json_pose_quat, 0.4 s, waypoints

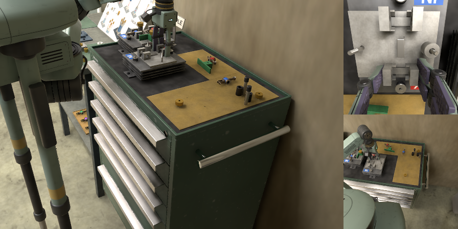R 634 25 71, 0 0 -100, 18 98 0, 55. Base. Camera -111 -817 545, 57 60 -56, 74 -67 5
{"arm": {"position": [0.634, 0.025, 0.071], "rotation": [0.002, -0.093, -0.996, 0.000], "gripper": 0.055}, "base": [0.000, 0.000, 0.000]}

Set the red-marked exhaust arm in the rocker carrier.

{"arm": {"position": [0.634, 0.025, 0.077], "rotation": [0.001, -0.091, -0.996, 0.000], "gripper": 0.066}, "base": [0.000, 0.000, -0.001]}
